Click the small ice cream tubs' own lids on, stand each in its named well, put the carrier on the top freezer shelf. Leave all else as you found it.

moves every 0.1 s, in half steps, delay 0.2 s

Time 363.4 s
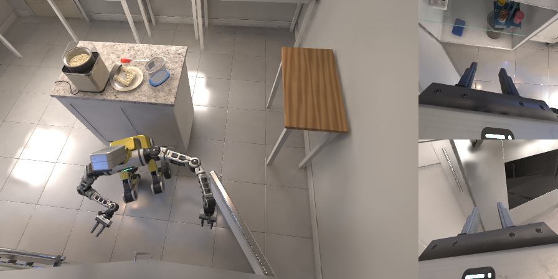C562 R273918282451500413413500549040e237914365 L477890290486582444403500524050e458855387

R500500500500500500500
L500500500
hold
hold
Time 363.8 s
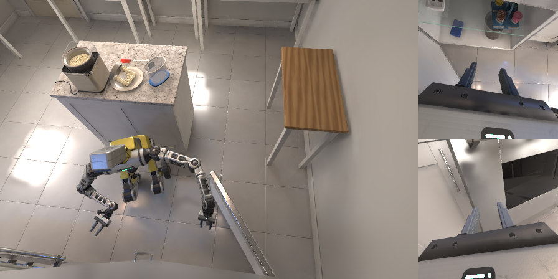C562 R271918283450500413413500550040e236913367 L475890289485582444403500525050e458855386

L504500512500502500500
L508500530502506498503
L516502556504510498500
L527502580504514498503
L535502606506518496500
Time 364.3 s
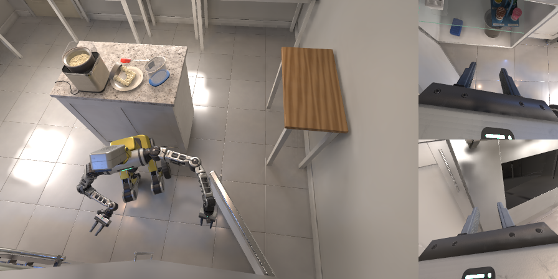C562 R271919283450500413413500550040e236913367 L477890293484582445404501528053e459855388

L537502620508522496503
L537504626508522496500
L539504626508524496500
L539502626508524496500
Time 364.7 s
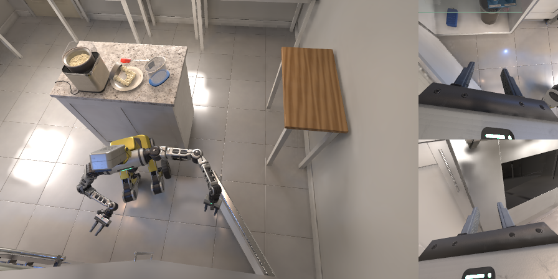C562 R271918283450500413413500550040e236913367 L484890317480585452409502542059e462855404

L541504628508522496505
L539504628508522496500
L539502626508522496503
L541502626510524496500
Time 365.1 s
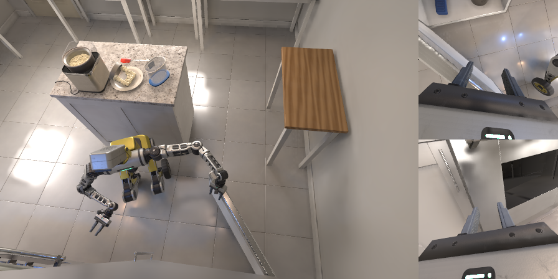C562 R271918283450500413413500550040e236913367 L493891345475588460418502557064e462855420

L541506626510522496500
L537520616508520496500
L533536606506518496503
L527556584504512498500
